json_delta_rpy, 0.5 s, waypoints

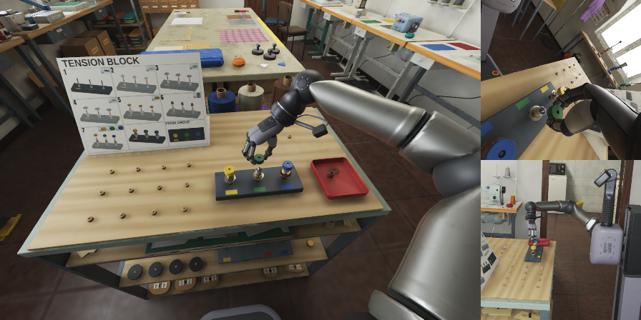R 464 -101 112, 0 2 -100, -18 98 2, 21, tips 12 22 104, 20 55 105, 5 56 105, -9 36 46. Base. Head -7 47. Camera 130 -11 472, 68 -8 -73, -12 -99 0

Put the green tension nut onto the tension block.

{"arm": {"position": {"x": -12.2, "y": -0.6, "z": -10.0}, "rotation": {"roll": 0.1, "pitch": 0.4, "yaw": 8.2}, "grip": 0.08, "thumb": {"thumb_x": 1.7, "thumb_y": 13.4, "thumb_z": -3.7}, "index": {"index_x": -0.8, "index_y": -5.8, "index_z": -1.7}, "middle": {"middle_x": -0.4, "middle_y": -5.8, "middle_z": -2.6}, "ring": {"ring_x": 0.0, "ring_y": 0.0, "ring_z": -0.1}}, "base": {"forward": 0.1, "left": 0.3, "turn_left": 0.0}}
